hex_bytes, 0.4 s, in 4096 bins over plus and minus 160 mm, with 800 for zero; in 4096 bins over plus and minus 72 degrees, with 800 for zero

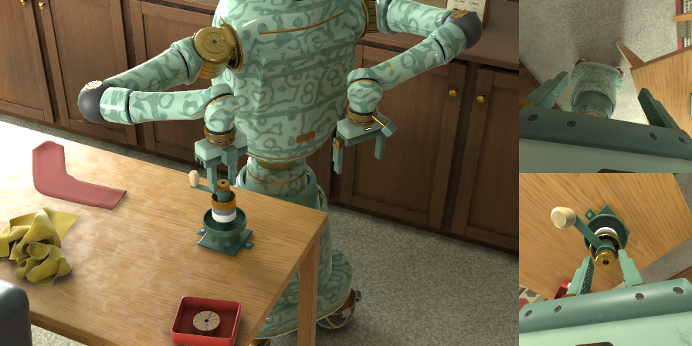R -94 1097 1475, 0 100 -1, 82 0 57, 40. L 232 1129 1604, 0 100 1, -87 0 -49, 110. Camera 1268, -1 59 81, 100 1 0

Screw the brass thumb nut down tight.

8038017F88027F82F4A36800800800800800800000
